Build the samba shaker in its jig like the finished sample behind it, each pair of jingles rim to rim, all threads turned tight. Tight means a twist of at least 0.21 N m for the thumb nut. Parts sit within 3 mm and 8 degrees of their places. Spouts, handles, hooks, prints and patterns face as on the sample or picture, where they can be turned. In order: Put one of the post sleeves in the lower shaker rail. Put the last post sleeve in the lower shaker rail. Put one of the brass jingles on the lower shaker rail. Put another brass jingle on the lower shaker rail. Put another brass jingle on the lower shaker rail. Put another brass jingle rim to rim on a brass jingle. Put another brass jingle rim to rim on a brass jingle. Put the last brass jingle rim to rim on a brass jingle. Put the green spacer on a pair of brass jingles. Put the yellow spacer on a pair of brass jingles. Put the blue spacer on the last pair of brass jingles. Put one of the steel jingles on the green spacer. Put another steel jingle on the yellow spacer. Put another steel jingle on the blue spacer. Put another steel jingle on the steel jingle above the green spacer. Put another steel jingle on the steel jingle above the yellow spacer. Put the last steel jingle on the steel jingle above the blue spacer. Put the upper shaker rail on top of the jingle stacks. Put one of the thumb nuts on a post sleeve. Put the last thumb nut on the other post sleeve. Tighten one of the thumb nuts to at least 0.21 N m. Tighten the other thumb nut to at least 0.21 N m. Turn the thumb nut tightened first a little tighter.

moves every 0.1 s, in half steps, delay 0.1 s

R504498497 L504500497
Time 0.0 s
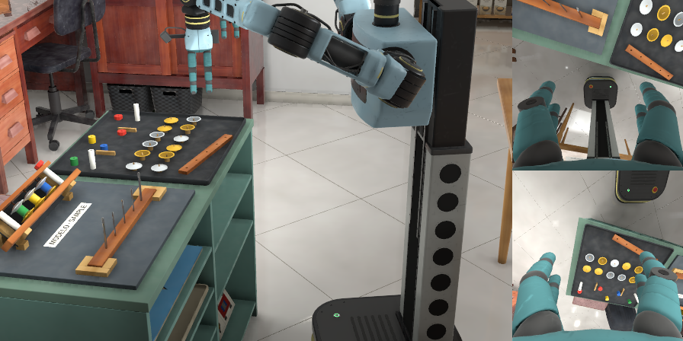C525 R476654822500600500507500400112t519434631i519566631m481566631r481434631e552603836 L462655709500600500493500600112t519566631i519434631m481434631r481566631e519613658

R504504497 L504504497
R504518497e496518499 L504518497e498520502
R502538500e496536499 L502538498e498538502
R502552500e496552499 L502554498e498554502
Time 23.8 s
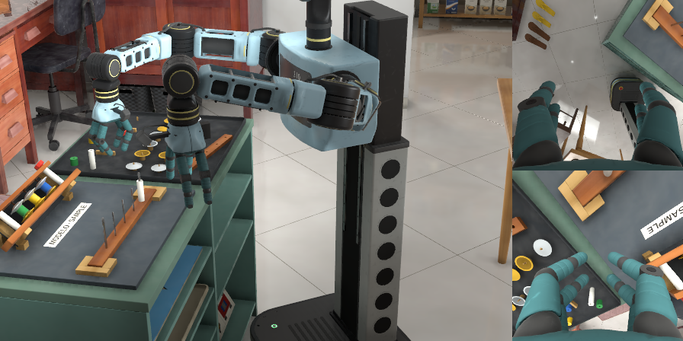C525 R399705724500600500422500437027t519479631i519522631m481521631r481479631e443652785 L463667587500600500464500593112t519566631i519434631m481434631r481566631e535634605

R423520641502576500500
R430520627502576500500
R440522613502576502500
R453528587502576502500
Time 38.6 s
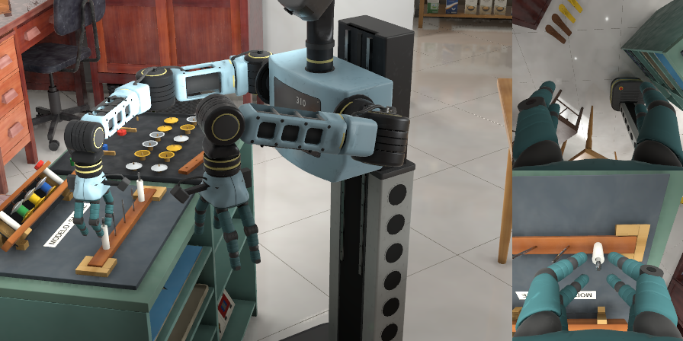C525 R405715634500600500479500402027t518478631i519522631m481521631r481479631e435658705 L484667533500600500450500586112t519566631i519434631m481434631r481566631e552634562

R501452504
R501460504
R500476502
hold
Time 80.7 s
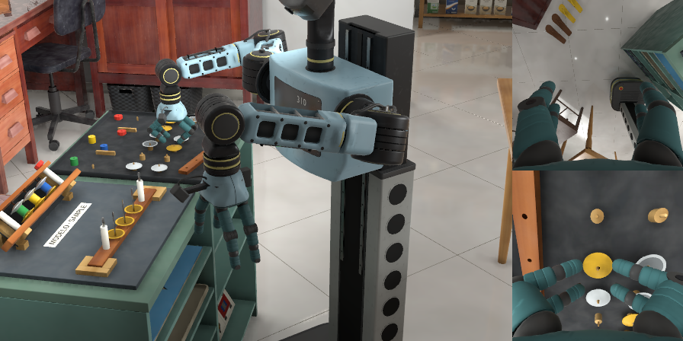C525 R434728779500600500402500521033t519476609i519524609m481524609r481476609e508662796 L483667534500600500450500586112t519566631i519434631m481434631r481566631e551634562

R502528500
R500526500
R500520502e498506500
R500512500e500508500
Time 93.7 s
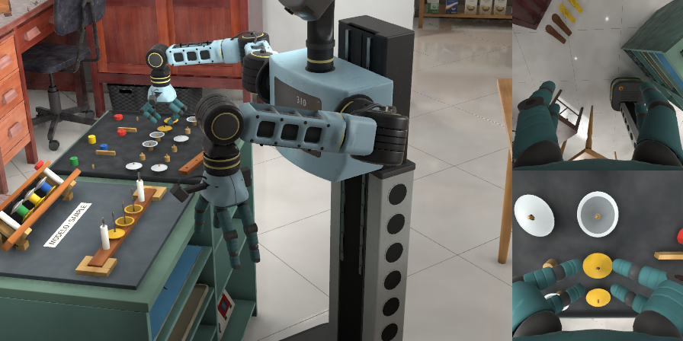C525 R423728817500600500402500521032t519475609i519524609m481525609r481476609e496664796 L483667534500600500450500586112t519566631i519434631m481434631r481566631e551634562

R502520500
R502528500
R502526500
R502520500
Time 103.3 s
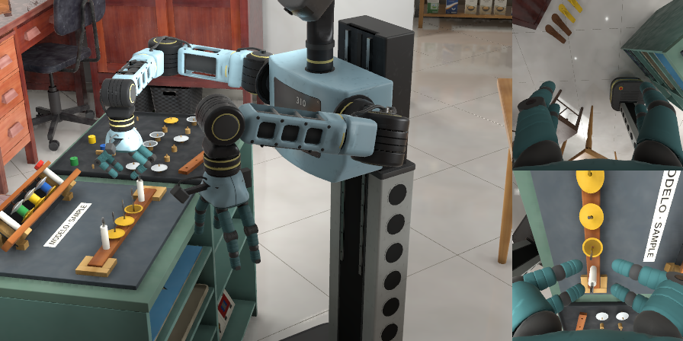C525 R416707683499600499402500521032t519476609i519524609m481525609r481476609e436653754 L484667533500600500450500586112t519566631i519434631m481434631r481566631e551634562

R513504671
R515510671
R515514671
R513518669
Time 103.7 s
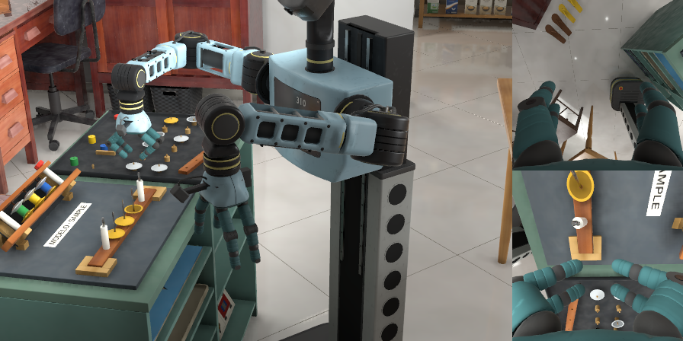C525 R418708711500600499402500521032t519476609i519524609m481525609r481476609e452657777 L483667534500600500450500586112t519566631i519434631m481434631r481566631e551634562

R513518669e626522574
R513520669e622526558
R515520669
R515520669
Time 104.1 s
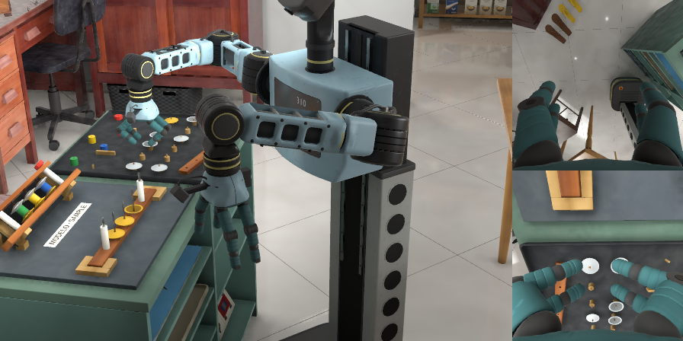C525 R420711739500600499402500521032t519476609i519524609m481525609r481476609e473660791 L483667534500600500450500586112t519566631i519434631m481434631r481566631e551634562

R515520671
R515520671e589510514
R515520671e577510508
R515520671e560506504
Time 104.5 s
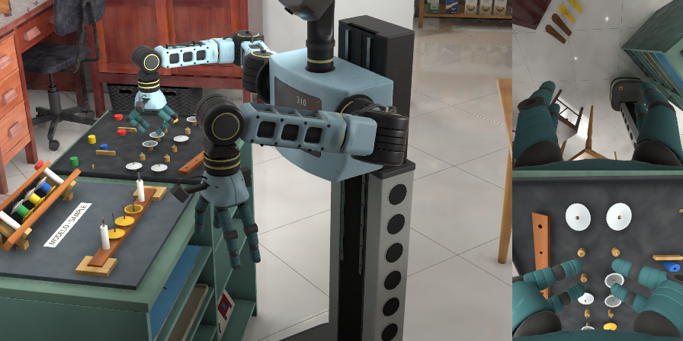C525 R422714767500600499402500521032t519476609i519524609m481525609r481476609e491663796 L484667534500600500450500586112t519566631i519434631m481434631r481566631e551634562

R513520671e543504501
R515520671e527500501
R515520669e510502500
R514520667
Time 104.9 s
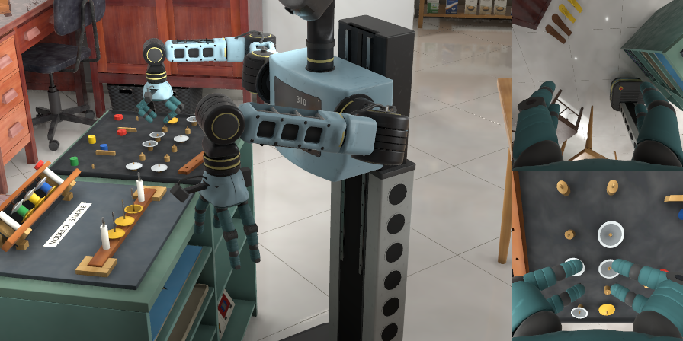C525 R424718795500600499402501521032t519476609i519524609m481525609r481476609e500664796 L483667534500600500450500586112t519566631i519434631m481434631r481566631e551634562

R513520663
R513520651
R513520632
R511528604
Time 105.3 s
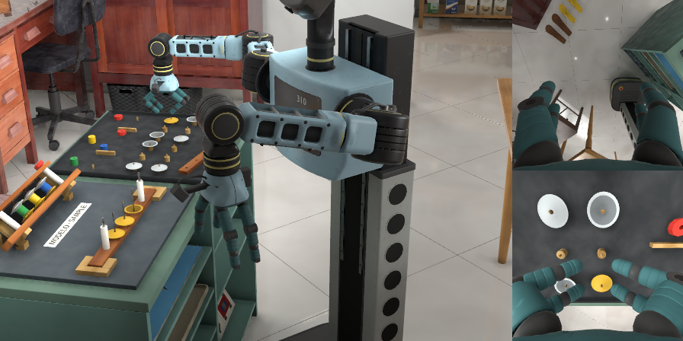C525 R425721824500600498402501521032t519476609i519524609m481525609r481476609e496664796 L483667534500600500450500586112t519566631i519434631m481434631r481566631e551633562

R508534578
R506534548
R505530525
R504520507
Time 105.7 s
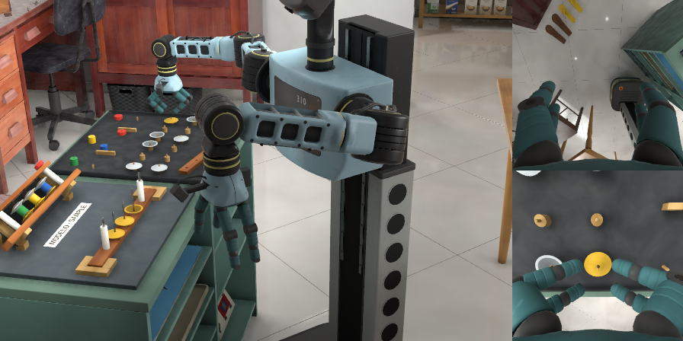C525 R426727834500600499402501521032t519476609i519524609m481525609r481476609e492664796 L483667534500600500450500586112t519566631i519434631m481434631r481566631e551633562

hold
R502502500
hold
hold
R502508500
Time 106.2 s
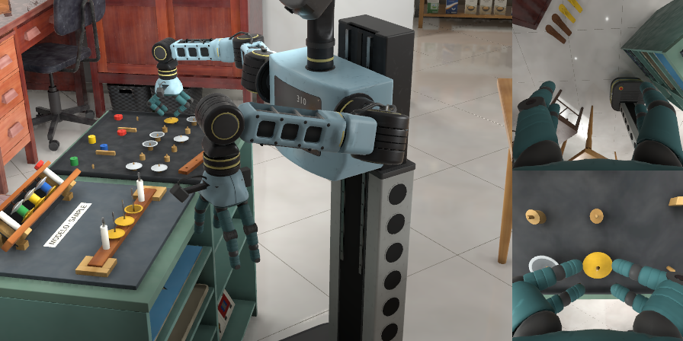C525 R426729834500600500402500521032t519476609i519524609m481525609r481476609e492664796 L483667534500600500450500586112t519566631i519434631m481434631r481566631e551633562

R502518500
R502526500
R502526500
R502518500
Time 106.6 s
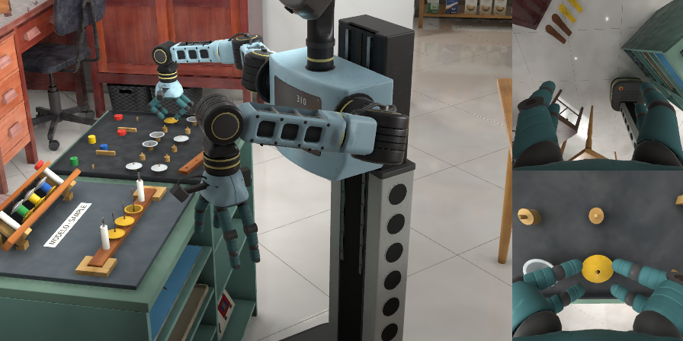C525 R426732834500600500402500521032t519476609i519524609m481525609r481476609e491665796 L483667534500600500450500586112t519566631i519434631m481434631r481566631e551633562

R502512500
hold
hold
hold
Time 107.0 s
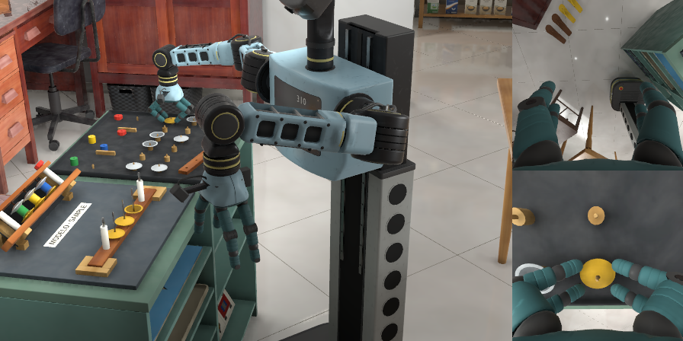C525 R426734834500600500402500521032t519476609i519524609m481525609r481476609e491666796 L483667534500600500450500586112t519566631i519434631m481434631r481566631e551633562

Rt500505500i500495500m500495500r500505500
hold
Rm500495500r500505500
Rt500505500i500495500m500495500r500505500
Rt500503500i500498500m500497500r500503500
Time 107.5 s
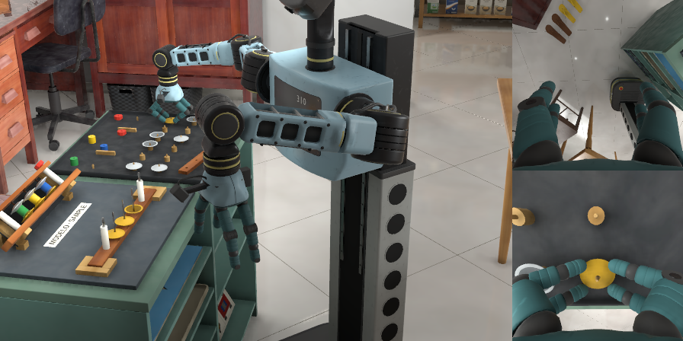C525 R426734834500600500402500521023t519480609i519520609m481520609r481480609e491666796 L483667534500600500450500586112t519566631i519434631m481434631r481566631e551633562

Ri500497499m500497499r500503499
Rt500502499i500497498m500497498r500503498
hold
hold
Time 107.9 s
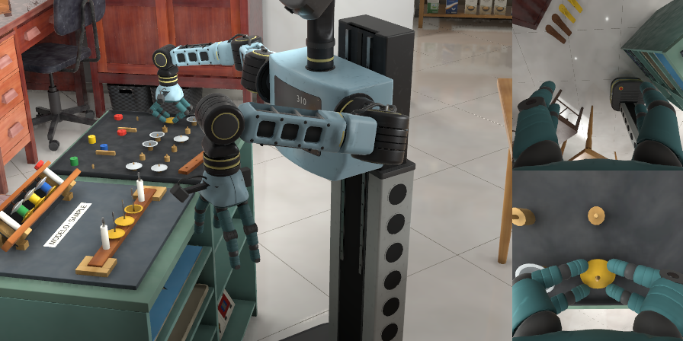C525 R426734834500600500402500521020t519482609i519518609m481518609r481482609e491666796 L483667534500600500450500586112t519566631i519434631m481434631r481566631e551633562

Rm500497499r500503499
hold
R502498498
hold
hold
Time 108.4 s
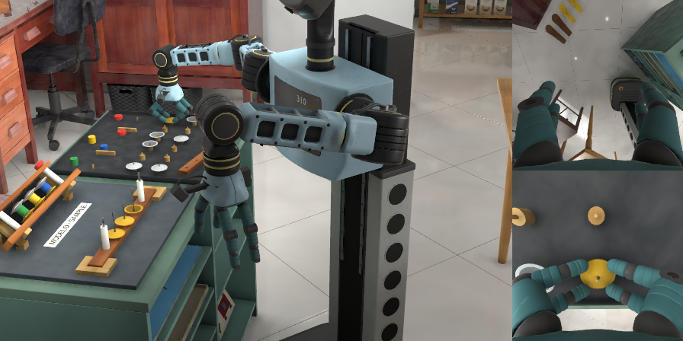C525 R426734834500600500402500521020t519482609i519518609m481518609r481482609e491666796 L483667534500600500450500586112t519566631i519434631m481434631r481566631e551633562

hold
R502492498
R502482498
R501464496
R502450489e515498501
R501446467e523496503
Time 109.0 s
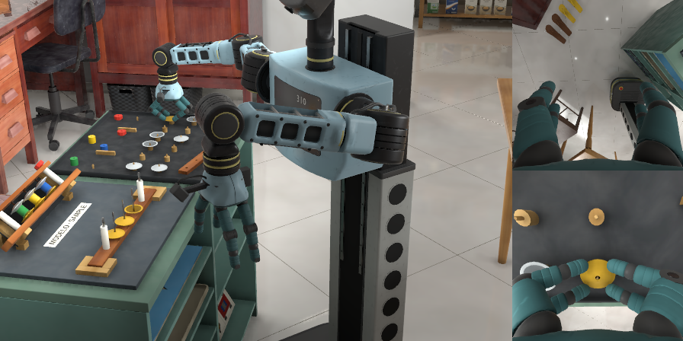C525 R426732834500600500402500521020t519482609i519518609m481518609r481482609e492665796 L483667534500600500450500586112t519566631i519434631m481434631r481566631e551633562

R500452439
R499462404
R497470378
R495476358
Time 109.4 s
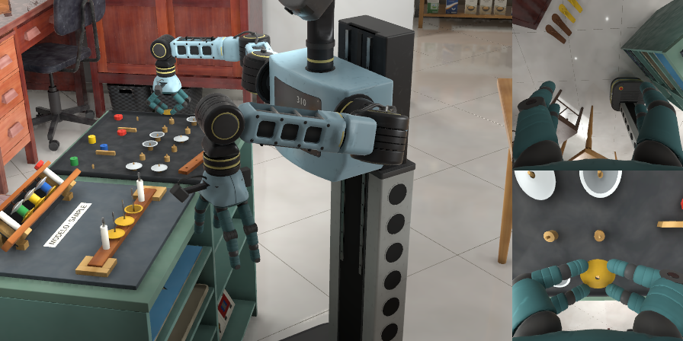C525 R426724825500600501402500521020t519482609i519518609m481518609r481482609e497664796 L483667534500600500450500586112t519566631i519434631m481434631r481566631e551634562

R495478346e520500500
R495478338e504506499
R494478336
R494478334
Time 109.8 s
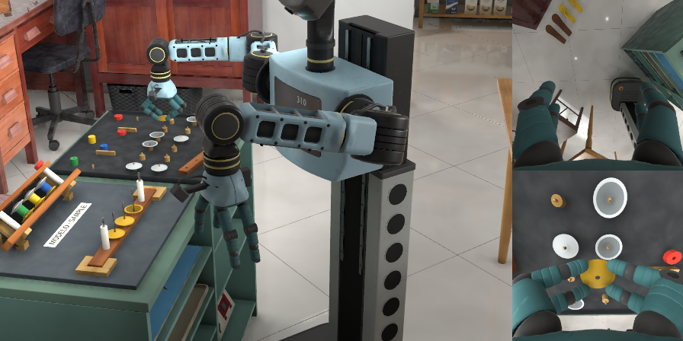C525 R425720801500600501402500521020t519482609i519518609m481518609r481482609e501664796 L483667534500600500450500586112t519566631i519434631m481434631r481566631e551634562

R494478334
R494478334e444496497
R494478334e429496494
R494478334e418496490
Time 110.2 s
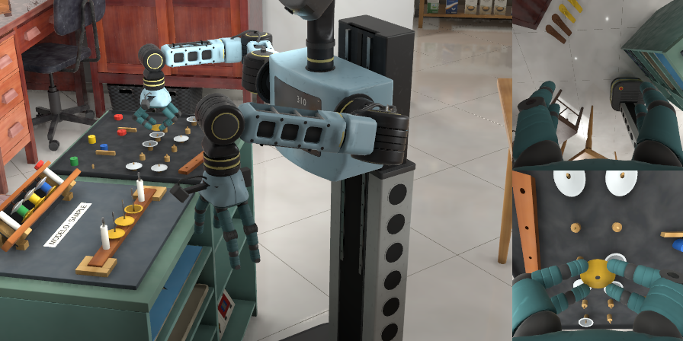C525 R423716773500600501402500521020t519482609i519518609m481518609r481482609e496663796 L483667534500600500450500586112t519566631i519434631m481434631r481566631e551634562

R494478334e402494482
R494478334
R494478334
R496478333
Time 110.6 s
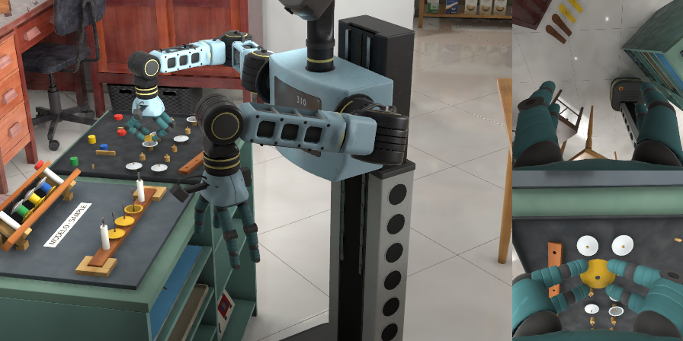C525 R422712745500600501402500521020t519482609i519518609m481518609r481482609e480662794 L483667534500600500450500586112t519566631i519434631m481434631r481566631e551634562

R496478333
R494478334
R494480334
R494484336
